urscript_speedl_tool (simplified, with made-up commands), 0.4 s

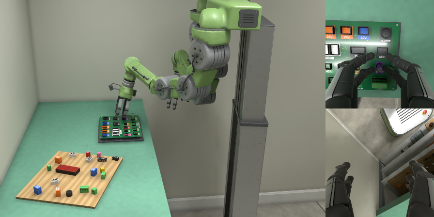R 99 762 2022, 0 100 0, -54 0 -84, 126, tips 18 -74 147, 18 74 147, -18 74 147, -18 -74 147. L -200 749 1828, -26 97 -4, -14 0 99, 23, tips 18 20 147, 18 -19 147, -18 -19 146, -18 19 146. Base. Camera 805, 1 37 93, 100 -2 0

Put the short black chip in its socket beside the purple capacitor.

right: speedl(in_tool([0.000, 0.000, 0.000, 0.00, 0.00, 0.00]), a=5)
right: rq_move(0)
right: set_thumb([0.000, 0.000, 0.000])
right: set_index([0.000, 0.000, 0.000])
right: set_middle([0.000, 0.000, 0.000])
right: set_ring([0.000, 0.000, 0.000])
left: speedl(in_tool([0.041, -0.183, -0.060, 0.12, 0.07, -0.39]), a=5)
left: rq_move(191)
left: set_thumb([0.000, 0.005, 0.000])
left: set_index([0.000, -0.004, 0.000])
left: set_middle([0.000, -0.004, 0.001])
left: set_ring([0.000, 0.005, -0.001])
set_base([0.000, 0.000, 0.000])
